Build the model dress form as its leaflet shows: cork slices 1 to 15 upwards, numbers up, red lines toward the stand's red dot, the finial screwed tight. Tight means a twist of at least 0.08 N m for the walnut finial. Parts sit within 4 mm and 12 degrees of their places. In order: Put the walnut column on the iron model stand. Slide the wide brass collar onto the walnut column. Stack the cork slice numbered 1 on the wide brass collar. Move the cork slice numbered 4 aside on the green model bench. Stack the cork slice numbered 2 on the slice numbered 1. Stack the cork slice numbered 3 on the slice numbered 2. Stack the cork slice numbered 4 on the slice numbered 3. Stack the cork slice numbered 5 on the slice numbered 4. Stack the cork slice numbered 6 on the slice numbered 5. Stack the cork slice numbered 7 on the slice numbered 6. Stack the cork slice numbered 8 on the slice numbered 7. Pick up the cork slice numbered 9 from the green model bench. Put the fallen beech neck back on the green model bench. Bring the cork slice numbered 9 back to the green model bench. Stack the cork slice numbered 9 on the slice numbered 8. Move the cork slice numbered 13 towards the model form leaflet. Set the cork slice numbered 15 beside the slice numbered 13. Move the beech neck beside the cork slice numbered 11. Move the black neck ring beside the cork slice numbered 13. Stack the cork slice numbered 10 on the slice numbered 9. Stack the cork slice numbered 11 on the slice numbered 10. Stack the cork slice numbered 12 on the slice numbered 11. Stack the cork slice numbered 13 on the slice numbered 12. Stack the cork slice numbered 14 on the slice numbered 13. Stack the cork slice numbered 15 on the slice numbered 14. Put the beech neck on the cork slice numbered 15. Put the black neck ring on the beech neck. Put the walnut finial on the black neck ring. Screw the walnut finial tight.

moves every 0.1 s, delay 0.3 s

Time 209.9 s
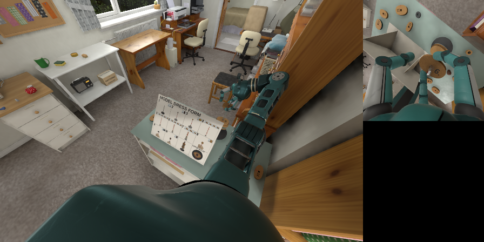C552 R562621374466592519580539454048t500469651i528516652m471517652e557595306 E532552

R496513502491500484500
R495507503488500478500
R495503503487500476500
R496503502486500476500
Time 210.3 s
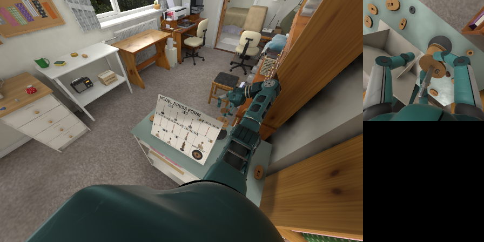C552 R562632374472595515582532453048t500469651i528516652m471517652e554599306 E532552

R497503502486500476500
R497504502486500476500
R497504502486500475500
R498504501488499478500
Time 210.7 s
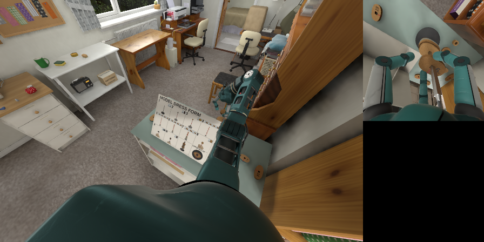C552 R562634374504600496587495450048t500469651i528516652m471517652e545598312 E532552

R499500500495499491500
R501497499503500504500
R502499499506500509500
R502504499505500509500
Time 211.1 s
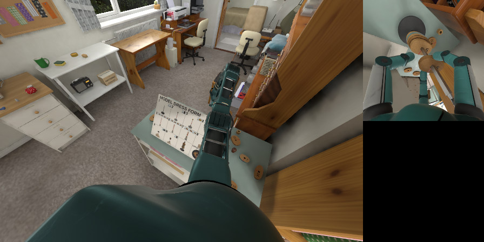C552 R561636374537590477578456456048t500469651i528516652m471517652e533594319 E532552

R501512499
R500521500
R500526500
R500524500
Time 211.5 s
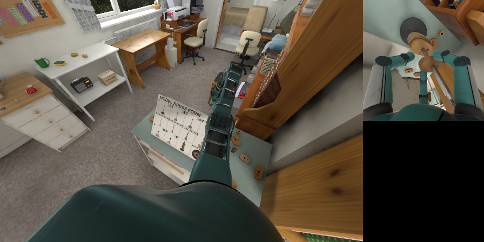C552 R561636374530594482582465454048t500469651i528516652m471517652e536595318 E532552

R500519499
R500514500501500500500
R500511500
R500510500
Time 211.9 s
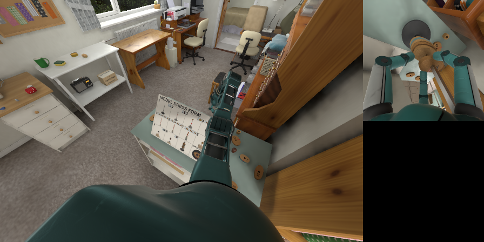C552 R561646374529594482582466454048t500469651i528516652m471517652e536599316 E532552

hold
hold
R500500500
hold
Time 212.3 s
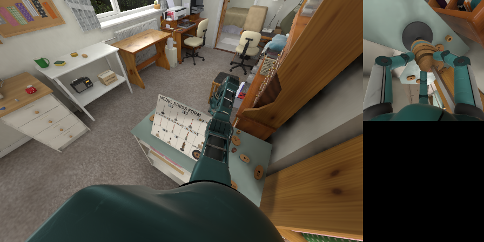C552 R561651374529594483582467453048t500469651i528516652m471517652e536601315 E532552

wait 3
Rt500498500i498499499m503498499
Rt500495501i502501500m499500500
Rt500494501i504502501m497502500
Rt500495501i504502501m496502500
hold
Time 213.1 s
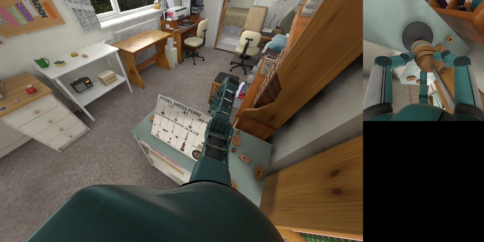C552 R561651374529594483582467453049t500468651i528516652m471517652e536602315 E532552

hold
hold
R500497500t500498500i502501500m498501500
R500494500
R498490501
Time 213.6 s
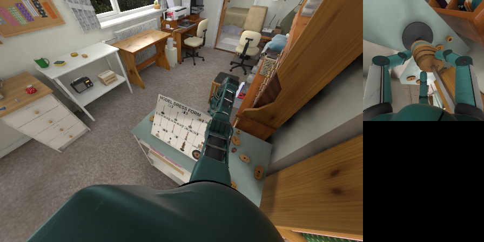C552 R561651374529594483582467453059t500462652i532519653m467519652e535602315 E532552

R493488504
R481482511
R473475518501501500500t500501500i499499500m501499500
R483468526506504496500t500504499i495497499m504498499
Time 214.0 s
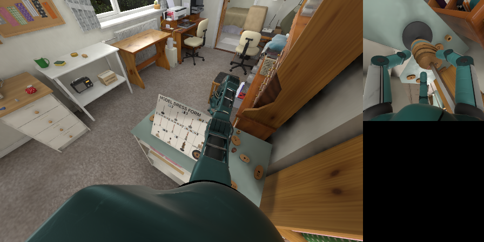C552 R561648374528594483582467453062t500460652i534520653m465520652e535601315 E532552

R501465530511507493500t500501500i499500500m501499500
R517461529515511492500
R528458525518514492500
R534456517519517493500
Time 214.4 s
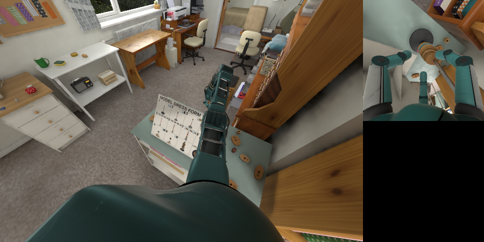C552 R554637383532594487579467448058t500463652i532518652m467519652e531594320 E532552

R536457509520520495500
R538462498520522497500
R540469488519523499500
R541479476518523502500
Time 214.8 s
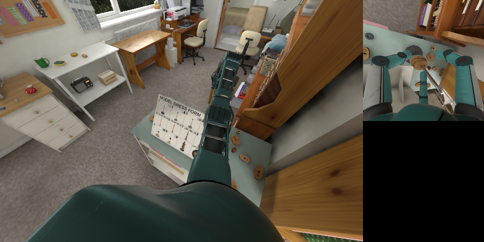C552 R566619393540591503561476425060t500462652i533519653m467519652e533588321 E532552

R540490466516523505500
R537504459513522506500
R532516456509520507500
R526526455505517507500
